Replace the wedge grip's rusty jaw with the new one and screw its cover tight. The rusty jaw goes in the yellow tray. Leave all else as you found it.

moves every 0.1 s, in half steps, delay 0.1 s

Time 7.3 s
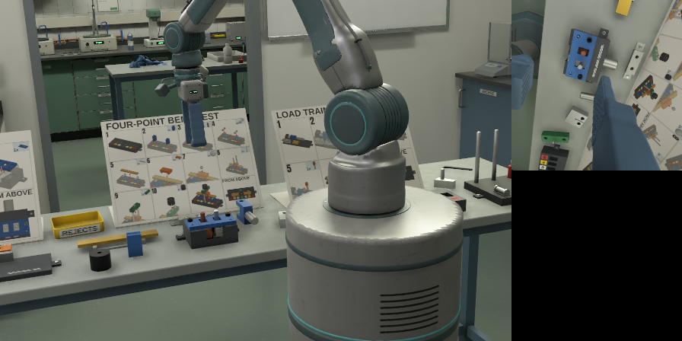C516 R454595660501600500474500597066e513477606

R479488497502522501500
R490492496500512503500
R498496499499504502500
hold
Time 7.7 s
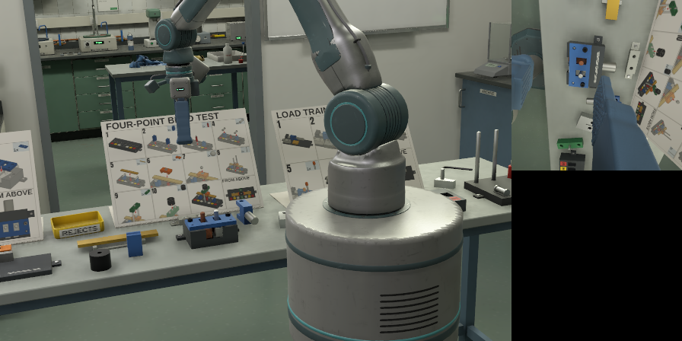C516 R450593660500600500488500599066e511478606

R503498500500500500500
hold
R503496497
hold
hold
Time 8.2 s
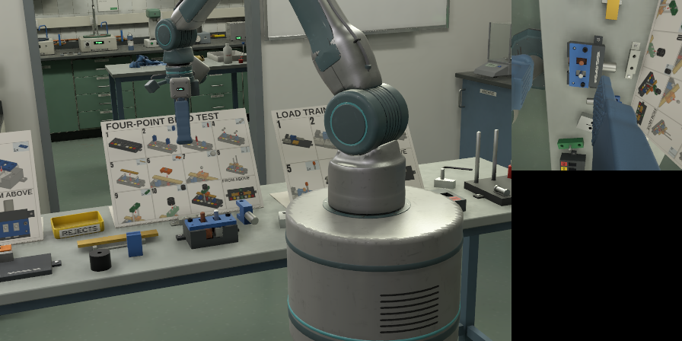C516 R450593660500600500488500599066e511478606

R503496497
R505496497
R505496497
R504496498
hold
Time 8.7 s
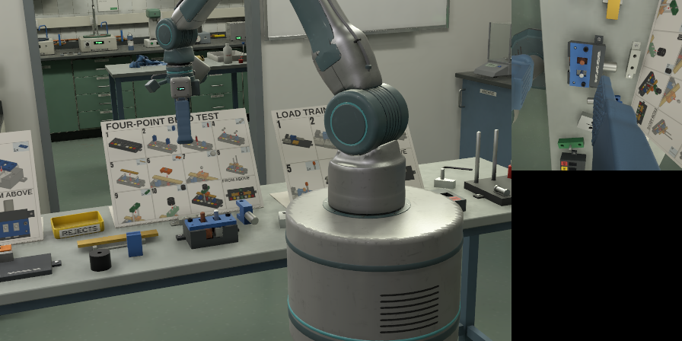C516 R450593660500600500488500599066e511478606

hold
R501500498
R503510497e497514503
R503524497e499528502
R504536498e497542503
R503546500e496546505
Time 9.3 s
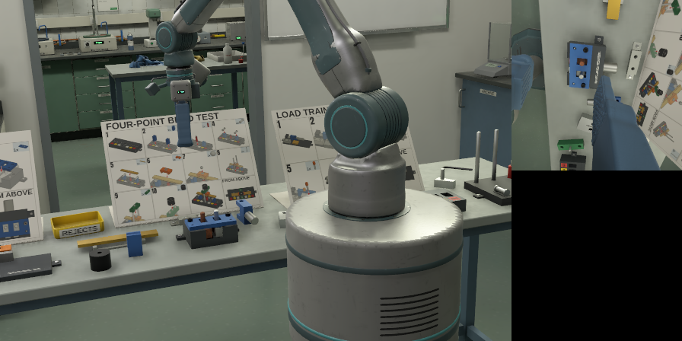C516 R450596660500600500488500599066e511480606

R503550500e495548506
R501546498e496546505
R503540497e499544502
R503536497e499544502
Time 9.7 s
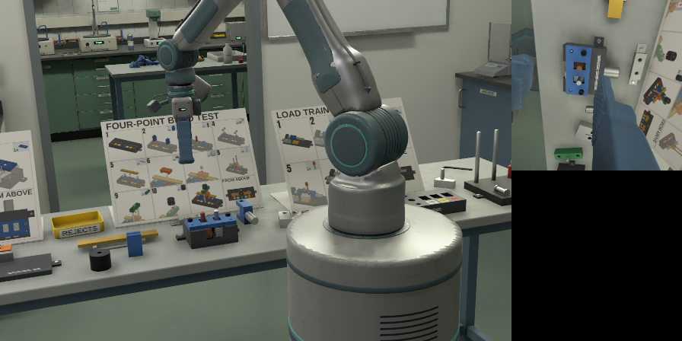C516 R450606660500600500488500599066e510490607

R503536500e499544502
R503540500e497544503
R503538500e497544503
R503538497e499544502
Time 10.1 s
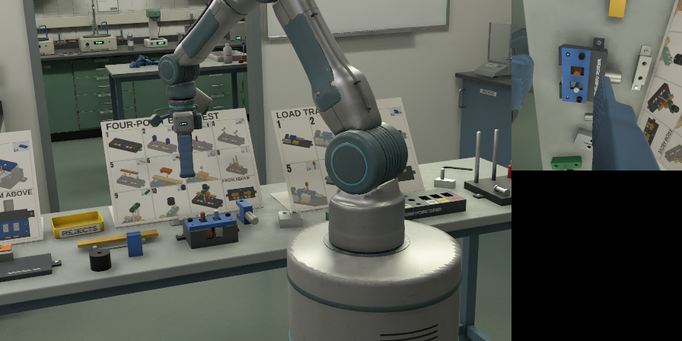C516 R450615660500600500488500599066e510499607

R501540498e499544502
R503536497e499544502
R503524500e501540498
R503510500
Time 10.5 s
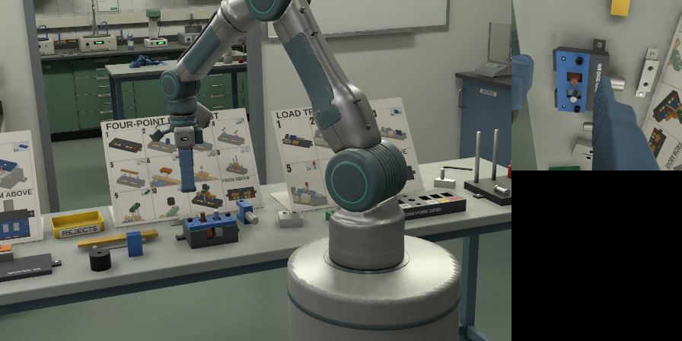C516 R450624660500600500488500599066e510507607

hold
R501496498
hold
hold
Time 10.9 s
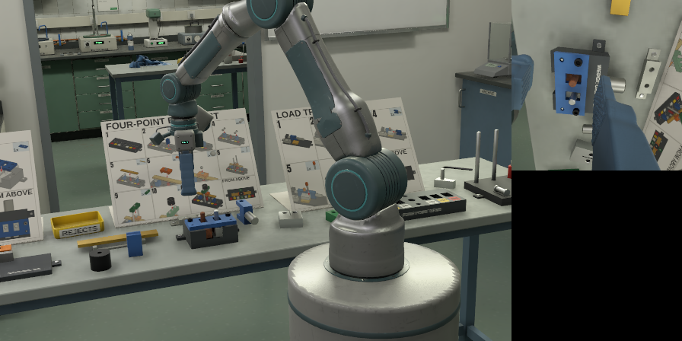C516 R450625660500600500488500599066e511510606

R507518495500494500500
R511540491500488500500
R515560486500482500500
R514564483502478501500
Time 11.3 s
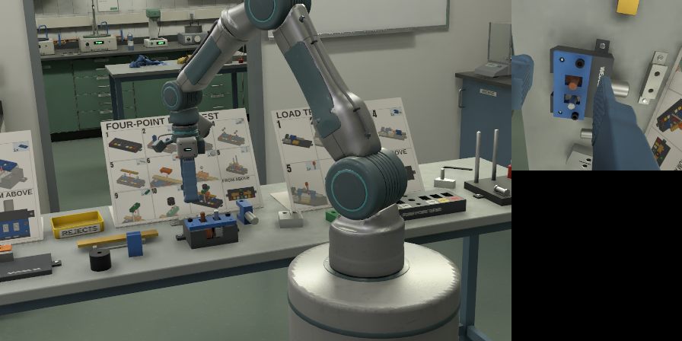C516 R451631659501600500483500598066e510511607

R512558484502482501500
R509542481502488501500
R508526472
R505510464500498500500
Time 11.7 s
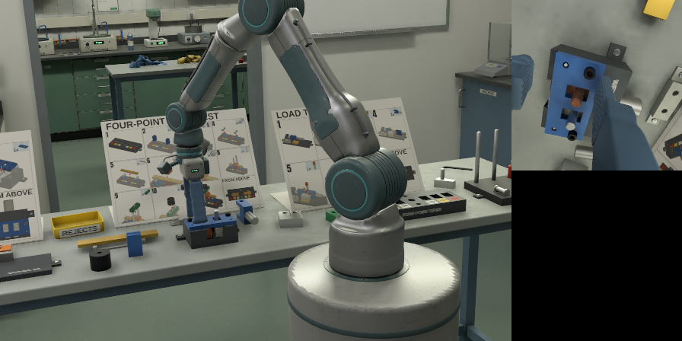C516 R453642655500600500471500596066e507513609

R499502467
R493504462
R485502466
R478502470
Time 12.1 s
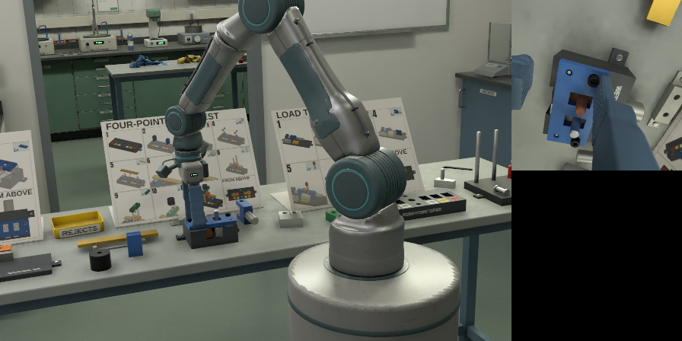C516 R452643654499600503472497596066e506512607

R471498485
R473496500
R512496516
R554498523
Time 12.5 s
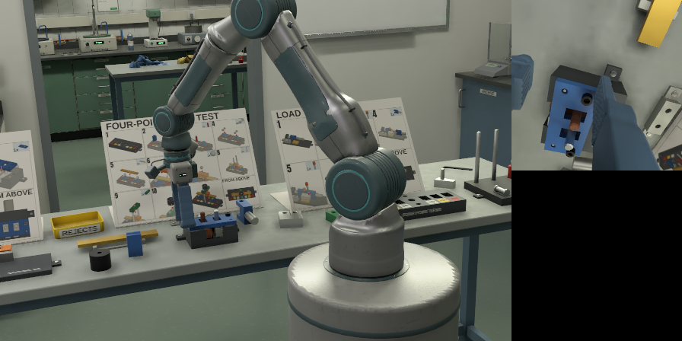C516 R446643652501600501471499596066e503515608

R551500502
R515502476
R481500470
R470500471
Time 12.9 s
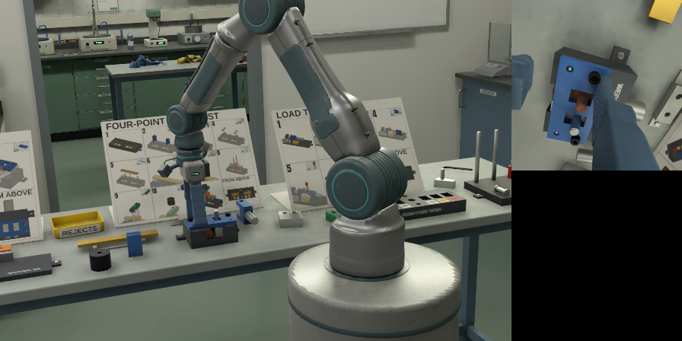C516 R453643654500600501471498596066e506513608

R462498483
R472496499
R512496516
R554498523
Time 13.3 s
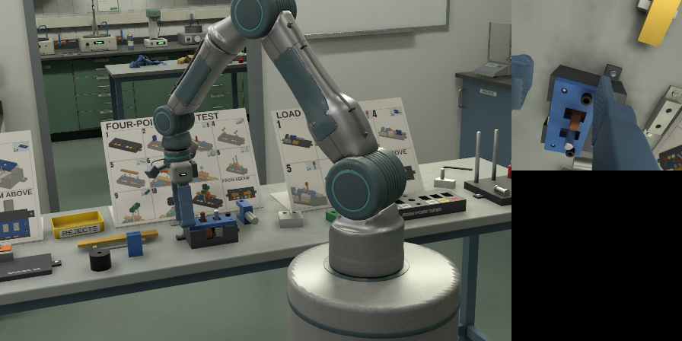C516 R446643653501600501471499596066e503515608

R550500501
R515502473
R481500467
R467500471
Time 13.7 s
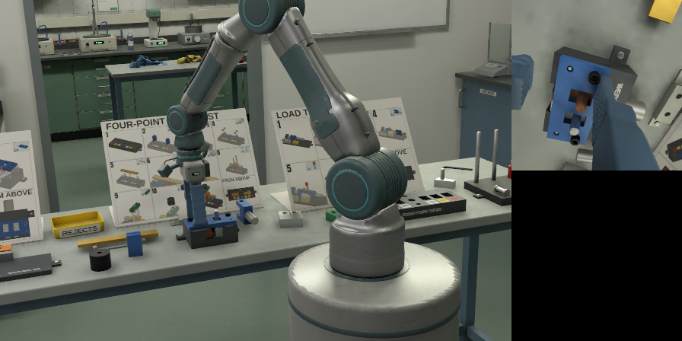C516 R453643654499600502471498596066e507513608

R463498484
R472496499
R512496516
R554498523
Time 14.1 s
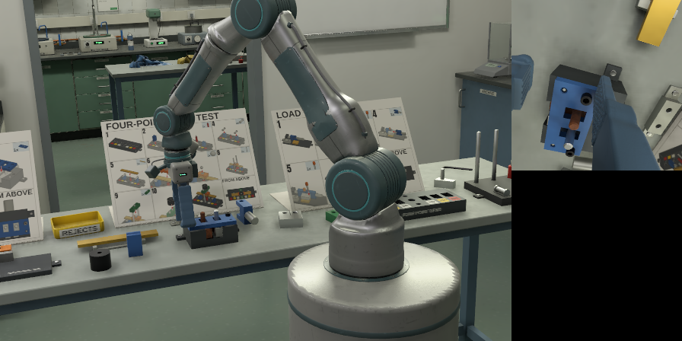C516 R446643653501600501471499596066e503515608

R550500501
R515502473
R481500467
R467500471
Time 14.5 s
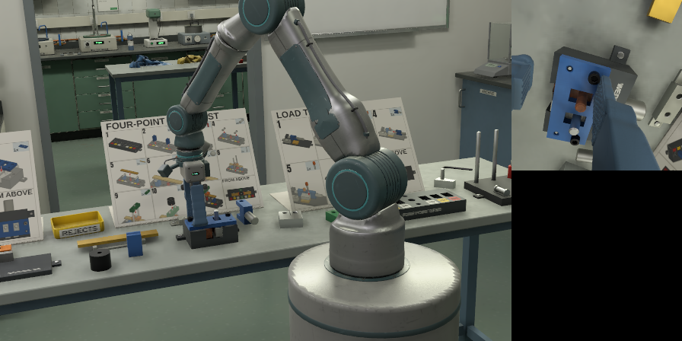C516 R453643654499600501471499596066e506513608

R462498483
R464496498
R478496504
hold
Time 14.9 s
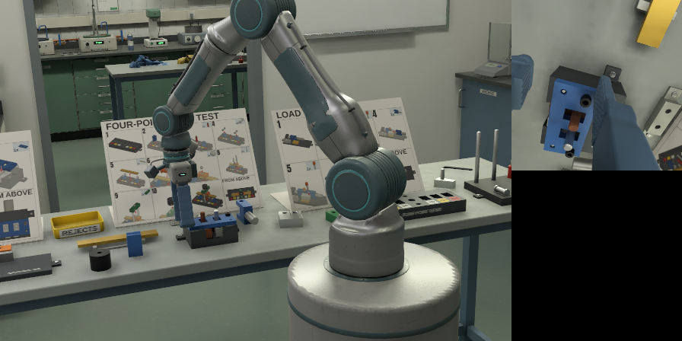C516 R445643653501600501471499596066e502515608

hold
hold
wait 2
R500498500
hold
